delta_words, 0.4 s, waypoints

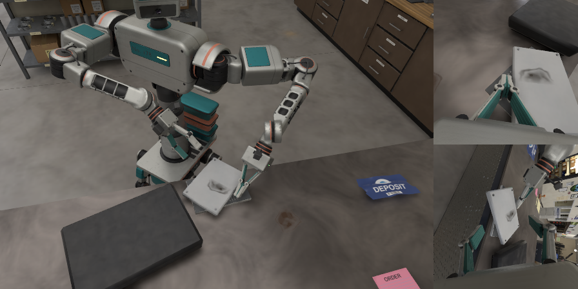R -78 836 736, 68 56 -47, 47 -83 -31, 114. L 109 916 600, -45 69 -57, -78 1 63, 0. Camera 947, 2 73 68, 100 -3 0

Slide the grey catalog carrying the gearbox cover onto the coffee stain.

R left 14 up 26 away 32 tipaway 3 ccw 1 tipleft 5 open 30 L right 40 down 20 near 20 tipaway 2 tipright 1 open 1
